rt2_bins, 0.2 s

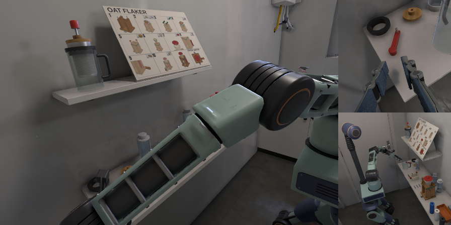R 472 540 61, 72 -27 -64, -34 -94 1, 31. Base. Camera 27 636 480, 71 -62 -33, -68 -73 -11

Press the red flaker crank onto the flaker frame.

0 128 128 128 128 128 128 198 128 128 128
